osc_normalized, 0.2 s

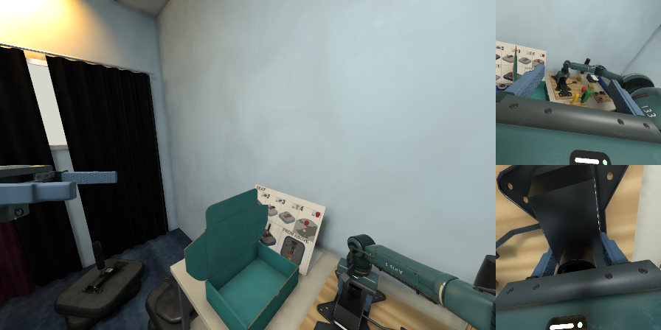R 542 -410 33, -2 0 -100, 75 66 -2, 68. L 376 207 531, 25 -97 -7, -96 -25 15, 110. Base. Head -5 13. Camera 122 -8 613, 97 -8 -23, -9 -100 0

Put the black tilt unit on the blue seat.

[0.000, 0.000, 0.013, 0.003, -0.002, -0.004, -0.06, 0.000, 0.000, 0.000, 0.000, 0.000, 0.000, -1.00, 0.000, 0.000, 0.000, 0.000, 0.000]
